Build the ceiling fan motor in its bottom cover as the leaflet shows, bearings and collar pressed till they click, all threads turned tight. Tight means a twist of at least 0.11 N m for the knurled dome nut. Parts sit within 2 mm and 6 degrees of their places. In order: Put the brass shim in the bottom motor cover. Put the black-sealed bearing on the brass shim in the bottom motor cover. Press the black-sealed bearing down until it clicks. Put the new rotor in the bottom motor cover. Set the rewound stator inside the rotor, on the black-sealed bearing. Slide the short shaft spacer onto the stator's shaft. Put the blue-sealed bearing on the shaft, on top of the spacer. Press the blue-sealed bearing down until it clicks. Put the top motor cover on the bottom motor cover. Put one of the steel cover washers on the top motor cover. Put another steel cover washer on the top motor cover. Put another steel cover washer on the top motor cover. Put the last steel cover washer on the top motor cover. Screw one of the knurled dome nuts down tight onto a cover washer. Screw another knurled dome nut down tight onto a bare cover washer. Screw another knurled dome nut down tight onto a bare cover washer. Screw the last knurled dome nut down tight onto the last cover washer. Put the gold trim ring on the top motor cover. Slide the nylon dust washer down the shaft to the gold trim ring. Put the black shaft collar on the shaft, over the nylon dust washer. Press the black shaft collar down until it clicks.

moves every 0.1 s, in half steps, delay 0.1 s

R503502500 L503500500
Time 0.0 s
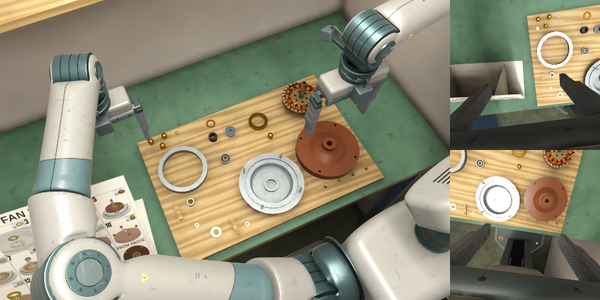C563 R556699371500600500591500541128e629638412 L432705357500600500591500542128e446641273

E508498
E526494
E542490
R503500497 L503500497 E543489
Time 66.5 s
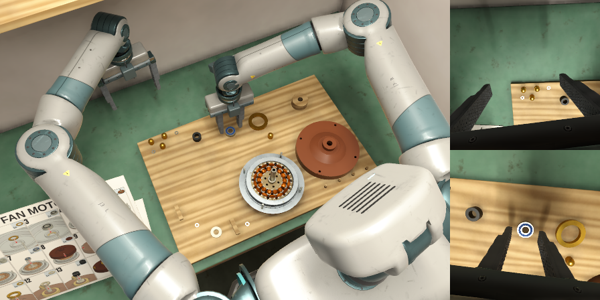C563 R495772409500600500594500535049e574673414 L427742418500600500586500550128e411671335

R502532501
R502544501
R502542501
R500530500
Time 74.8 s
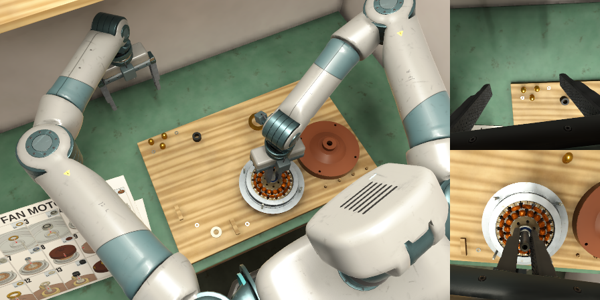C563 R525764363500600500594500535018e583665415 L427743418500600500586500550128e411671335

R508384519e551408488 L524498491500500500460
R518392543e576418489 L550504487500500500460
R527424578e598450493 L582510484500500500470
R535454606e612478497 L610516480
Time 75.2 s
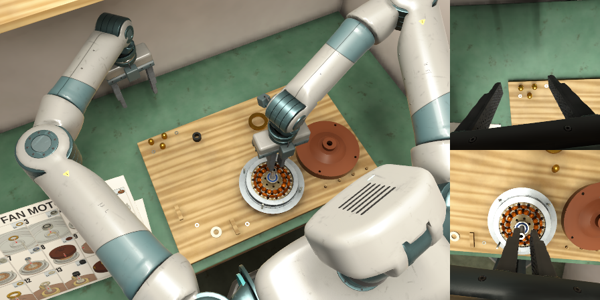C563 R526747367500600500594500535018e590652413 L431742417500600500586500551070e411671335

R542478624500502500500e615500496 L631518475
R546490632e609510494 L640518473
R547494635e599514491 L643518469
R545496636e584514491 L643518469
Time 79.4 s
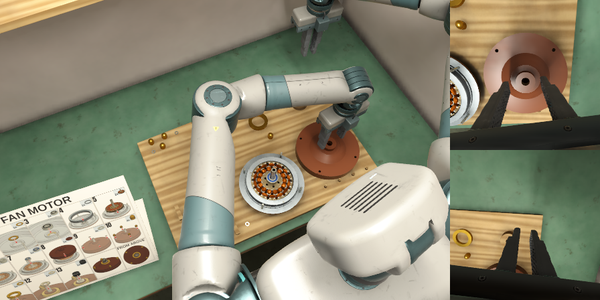C563 R555742457500600500594500533018e625659411 L569763392500600500586500550058e489684367

L500532497
R498500496
hold
hold
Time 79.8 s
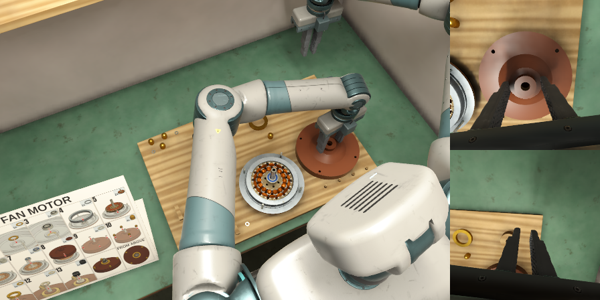C563 R555742457500600500594500533018e625659411 L569769392500600500586500551058e490686367

hold
L500502497500500500460
L498502499500500500460
L498500499500500500460
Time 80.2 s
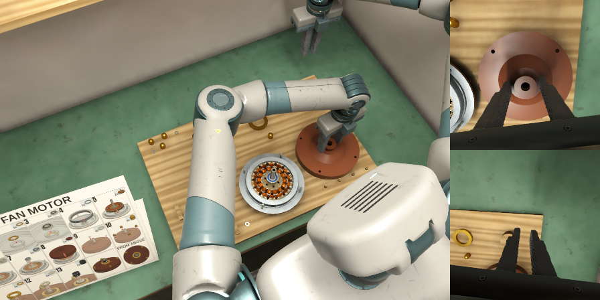C563 R555742457500600500594500533018e625659411 L569769392500600500586500551040e490686367

L498500499500500500490
L498496499500500500490
L498476499502500501490
L494448495
L476416482
L452390467501498498500
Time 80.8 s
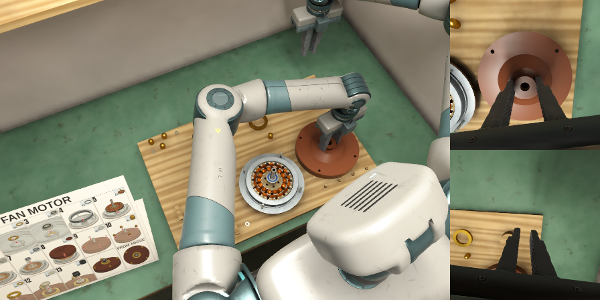C563 R555743458500600500594500533018e625659411 L569767392499600500586501551039e489685367

L430382450e412426497
L414382441e402424491
L404392435500498500500e396428485
L396406429e390432477
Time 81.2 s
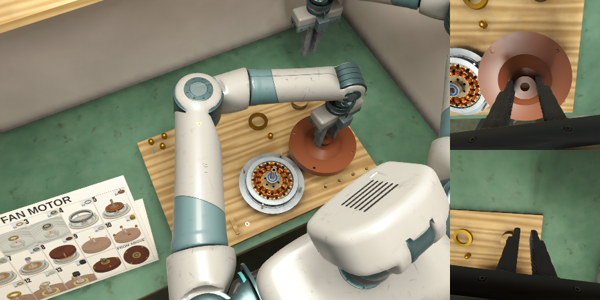C563 R555742457500600500594500533018e625659411 L560750386500600501586499551039e478675367

L386424425
L378444419
L373468415499498502500
L377492418
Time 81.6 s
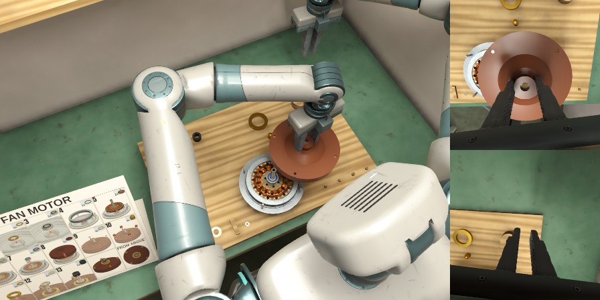C563 R555742457500600500594500533018e625659411 L543738375500600501585499552039e459665363

L404526435
L436554455497498500500
L466568475
L485564486
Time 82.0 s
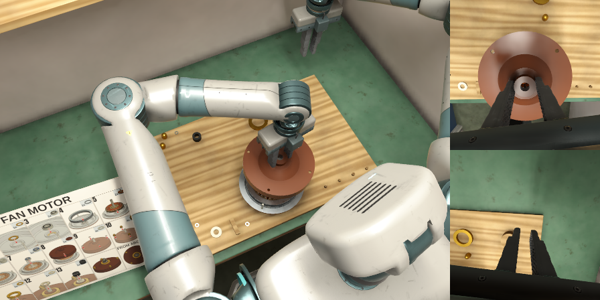C563 R555742457500600500594500533018e625659411 L527740365500600501585500553039e443667357

L495542494500500500500
R500500497
hold
hold
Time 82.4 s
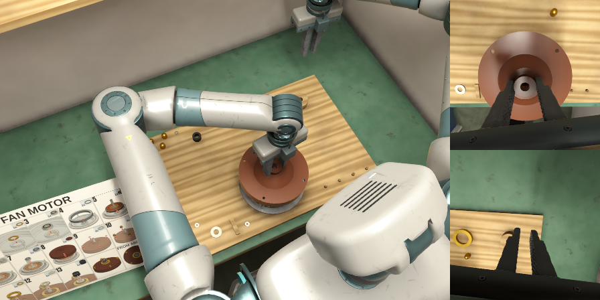C563 R555742457500600500594500533018e625659411 L525748363500600500585500553039e442673357

hold
L500506497
L500514497
L501526496
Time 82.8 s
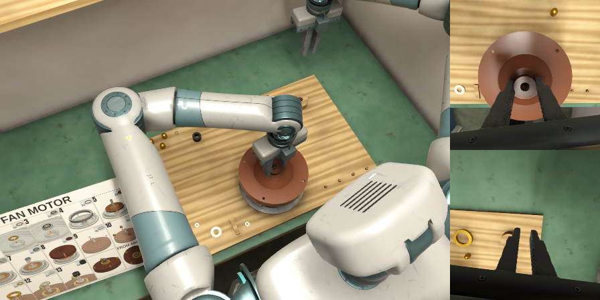C563 R555743457500600500594500533018e625659411 L525749363500600500585500553039e441673357

L502532497
L501542496
L501546498
L500544497
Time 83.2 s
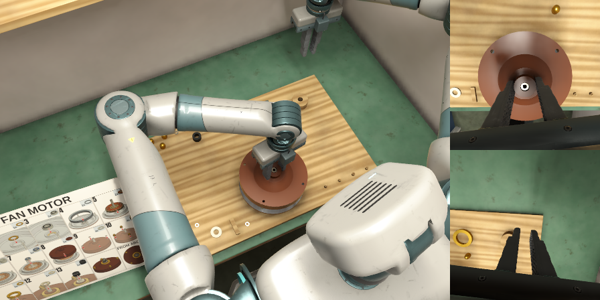C563 R555743457500600500594500533018e625659411 L525755363500600500585500553039e442677357

L500538497
L500530497e500514500
L500524497
L500516497
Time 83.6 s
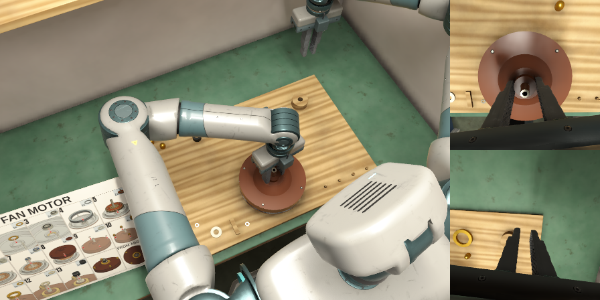C563 R555743457500600500594500533018e625659411 L525762363500600500585500553039e442682357

hold
hold
hold
hold
L500504497500500500515
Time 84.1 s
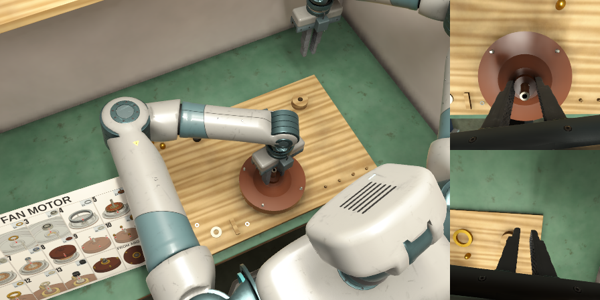C563 R555742457500600500594500533018e625660411 L525763363500600500585500553039e442682357

hold
hold
L500502497
hold
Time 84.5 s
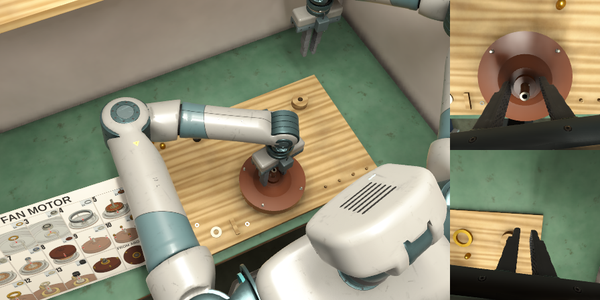C563 R555743457500600500594500533018e625660411 L525764363500600500585500553054e442683357

hold
L500476497
L497452498
L490420500500506500500
L476406505500512500500
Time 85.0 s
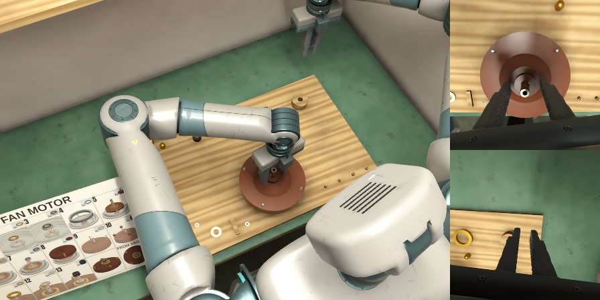C563 R555743457500600500594500533018e625660411 L525759363500600500585500553054e442681357

L442424517500522500500
L407456528500530500467
L378492536500536500500
L366514539500540500500
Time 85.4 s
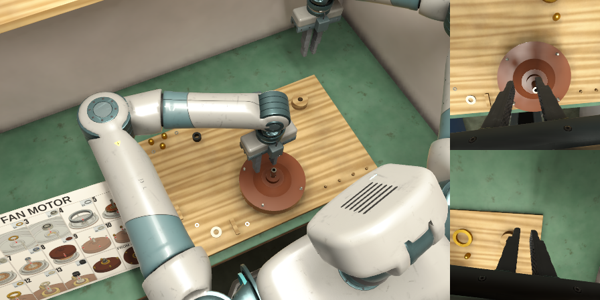C563 R555743457500600500594500533018e625660411 L516748366500600500591500542025e435672353

L363530540500540500500e398514426
L363538540500540500500e410516427
L362542541502540501500
L362544541502540501500
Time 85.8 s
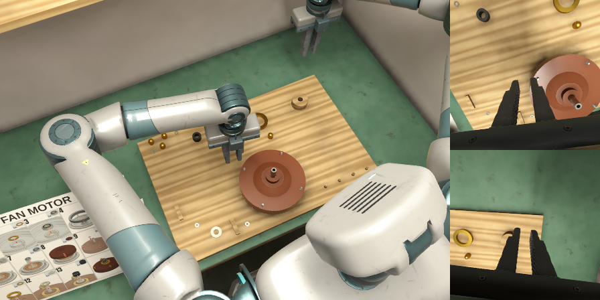C563 R555742457500600500594500533018e625660411 L495752373501600500598500522021e419674342

L362544541502540501500
L362542541502540501500
L362542541502540501500
L363544540502540501500
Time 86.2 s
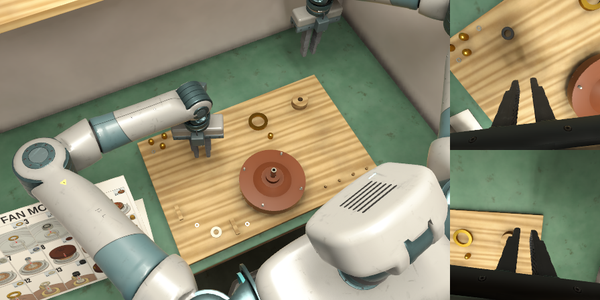C563 R555743457500600500594500533018e625659411 L473759380501600500600499500021e407678331

L363542543502540501500
L364542541500540503500e470514457
L367544541500540503500e478514469
L378544536502542501500e484514475
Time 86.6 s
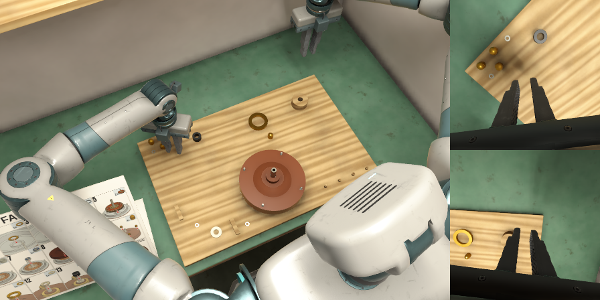C563 R555742457500600500594500533018e625659411 L452766387501600500598499479021e401681322

L401544529502534501500
L432536521502524501500
L462526511
hold
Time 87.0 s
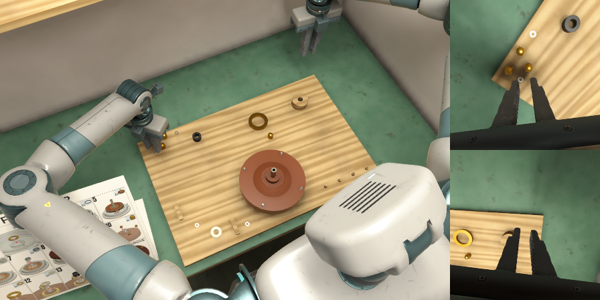C563 R555742457500600500594500533018e625659411 L437772391501600500593499463021e398684319

hold
hold
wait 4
L503500500
hold
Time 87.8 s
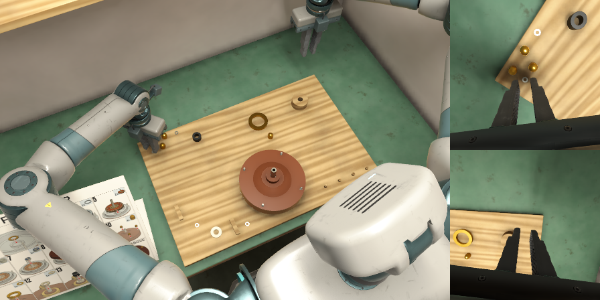C563 R555742457500600500594500533018e625659411 L435773392500600500592500461021e398684319

hold
hold
hold
L501520498
L501538498
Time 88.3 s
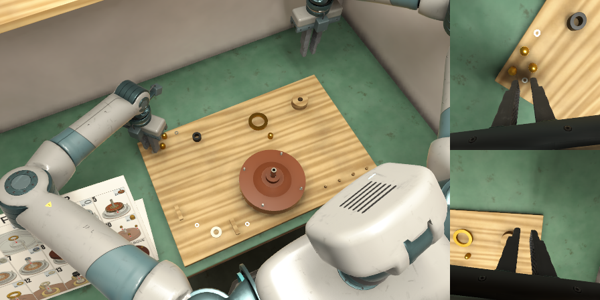C563 R555742457500600500594500533018e625659411 L435773392500600500592500461021e399684319

L501546498
L501538498
L501524498
hold
